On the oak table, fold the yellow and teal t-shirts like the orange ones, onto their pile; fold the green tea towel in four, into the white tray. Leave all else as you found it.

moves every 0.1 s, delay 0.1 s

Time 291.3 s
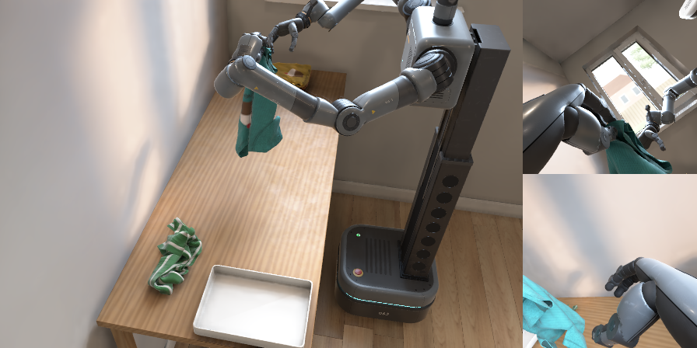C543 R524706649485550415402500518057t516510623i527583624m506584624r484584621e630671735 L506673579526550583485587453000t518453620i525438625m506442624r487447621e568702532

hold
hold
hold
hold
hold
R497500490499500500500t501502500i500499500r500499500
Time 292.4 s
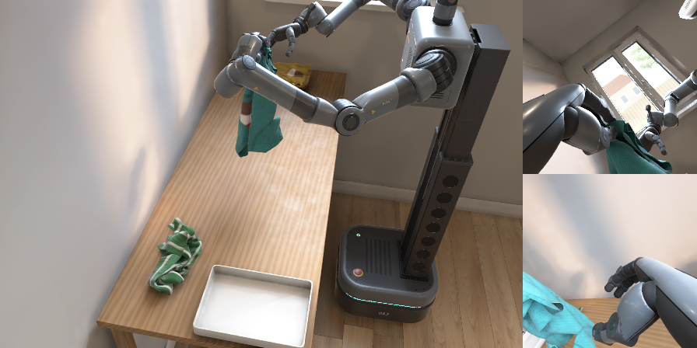C543 R521706638484547413402501518052t517513623i527581624m506582624r484582621e623680733 L506673579526550583485587453000t518453620i525438625m506442624r487447621e568702532

R494500476498500501500t500499500i500500501m500500501
R494500476498500501500t500505500i500496500m500498500r500498500
R493500476498500501500t500498500i500499500m500498500e483516489
R493500475497500501500t500503500i500498500m500499500r500498500e482515487
R493500476t500508499i500495499m500497499e483517486
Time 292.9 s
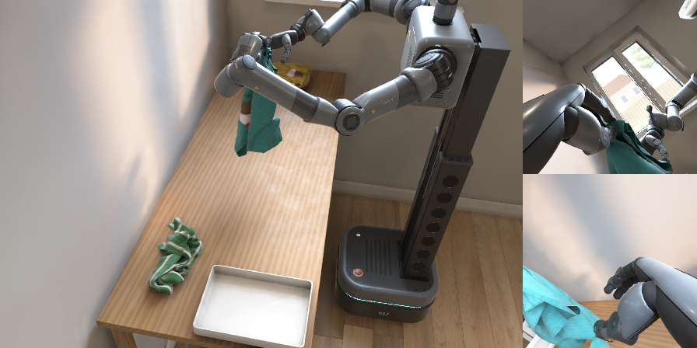C543 R517705625484543411402500518045t517517623i526577625m506580625r485579621e614690728 L506673579526550583485587453000t518453620i525438625m506442624r487447621e568702532

R494501478498500500500t500501500i500499500m500499500e485516487
R497499486t500497500m500498500
hold
Ri500501500
R501500501
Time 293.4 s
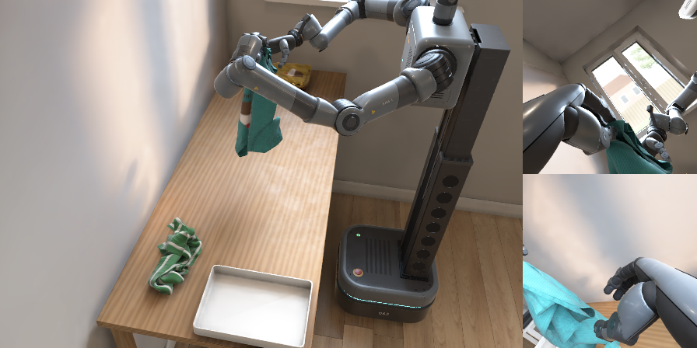C543 R515705617484541410402500518043t517517623i526576625m506577624r485577621e607696723 L506673579526550583485587453000t518453620i525438625m506442624r487447621e568702532

hold
hold
R500500500
R500500501
hold
hold
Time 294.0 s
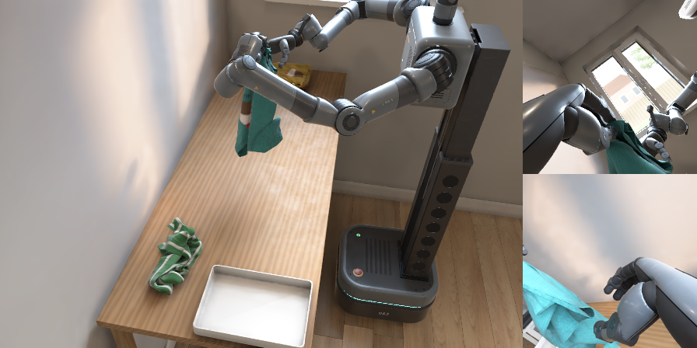C543 R515706617484541410402500518044t517517623i526576625m506577624r485577621e608696723 L506673579526550583485587453000t518453620i525438625m506442624r487447621e568702532

hold
hold
R499501493
R497503487
R496504485
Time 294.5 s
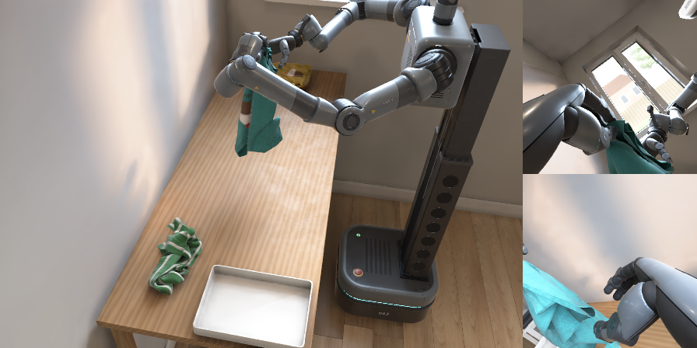C543 R515706616484541410402500518044t517517623i526576625m506577624r485577621e607696722 L507673580526550583485587453000t518453620i525438625m506442624r487447621e568702532

R497504484
R497503484
R497503485
R497503485
R497504485
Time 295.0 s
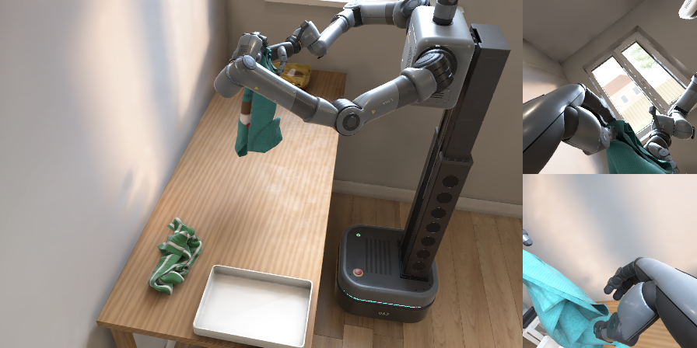C543 R513708607484541410402500518044t517517623i526576625m506577624r485577621e602701716 L506673579526550583485587453000t518453620i525438625m506442624r487447621e568702532

R497504485
R497503486e492504489
R498502491e495501494
hold
hold
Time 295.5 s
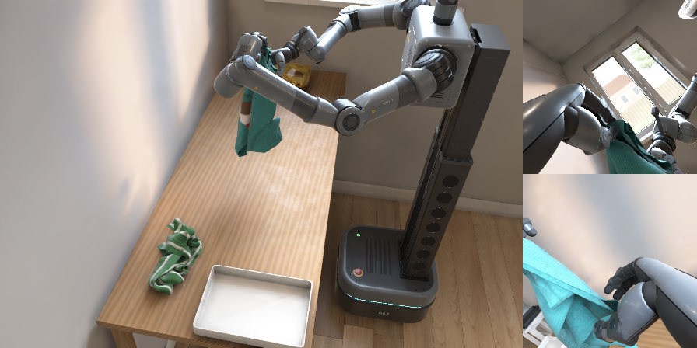C543 R512710600484541410402500518044t517517623i526576625m506577624r485577621e598704710 L506673579526550583485587453000t518453620i525438625m506442624r487447621e568702532

hold
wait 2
Rt500503500i500497500m500497500r500498500
Ri500498500m500499500r500497500
Rt501512498i500494499m500497499
Rt500501500i500499500m500499500
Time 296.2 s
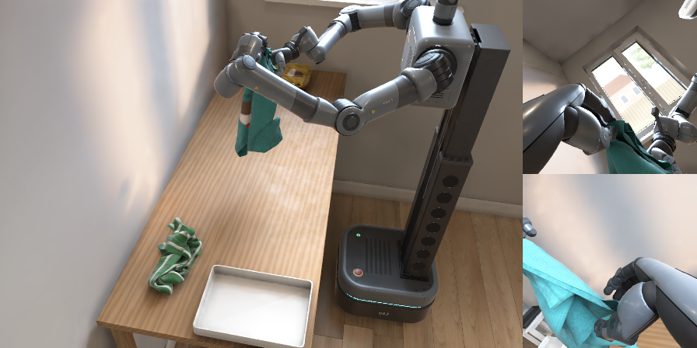C543 R512710601484541410402500518039t517519623i526574625m506576624r485575621e598704710 L506673579526550583485587453000t518453620i525438625m506442624r487447621e568702532

Rt500508499i500495499m500497499r500496500
Rt499497502i500500501m500499501r500498500
Rt500501500i500499500r500497500
Rt501512498i499493499m500496500
Rt500502500i500496500m500496500r500496500
